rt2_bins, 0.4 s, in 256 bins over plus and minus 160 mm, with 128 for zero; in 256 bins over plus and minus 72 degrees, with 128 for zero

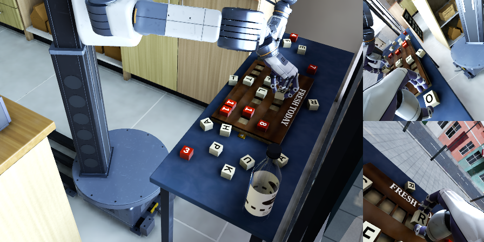R 597 -136 822, 3 -14 -99, 86 -49 9, 26, tips 15 25 125, 24 67 125, 6 66 125, -10 43 56, -22 42 51. L 584 136 802, 0 0 -100, 52 85 0, 38, tips 15 -20 124, 24 -74 126, 7 -73 126, -10 -40 65, -21 -39 60. Base. Camera 257 -1086 1588, 1 72 -69, 100 1 3

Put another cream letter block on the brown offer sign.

0 129 128 128 128 127 128 225 128 128 128 128 128 128 128 128 128 128 128 128 128 128 128 128 128 128 128 128 128 155 128 128 128 128 128 128 128 128 128 128 128 128 128 128 128 128 128 128
